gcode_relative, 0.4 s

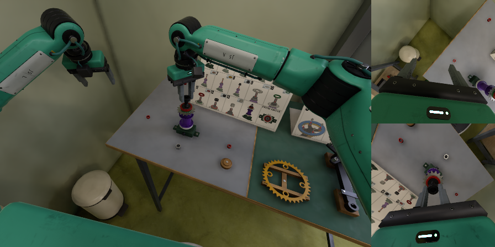R 599 112 192, -1 -1 -100, -65 76 0, 27. L 583 436 223, 32 12 -94, 35 -94 0, 86. Base. Camera 134 19 560, 67 14 -73, 20 -98 0

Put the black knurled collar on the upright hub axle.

T1 G91 G1 X1.4 Y-0.7 Z-3.5 A-0.2 B-0.2 C-0.1 S0.3
